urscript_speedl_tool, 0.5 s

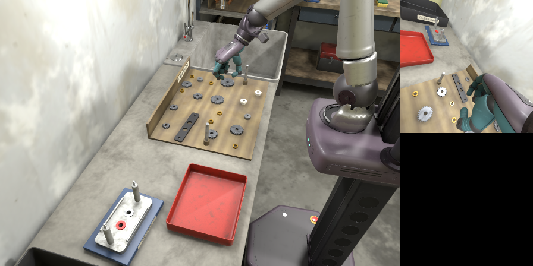R 106 621 956, 5 100 -8, -95 2 -32, 17, tips 17 23 106, 18 66 107, 6 44 74, -10 40 66, -21 39 59. Base. Camera 1697, 1 68 73, 100 -1 0

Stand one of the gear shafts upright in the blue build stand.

speedl(in_tool([0.110, 0.158, 0.123, 0.06, 0.12, -0.59]), a=5)
rq_move(217)
set_thumb([0.001, 0.012, -0.001])
set_index([-0.001, -0.001, -0.001])
set_middle([0.000, 0.002, -0.001])
set_ring([-0.002, 0.000, -0.001])
set_little([-0.001, 0.000, 0.001])
set_base([0.000, 0.000, 0.000])
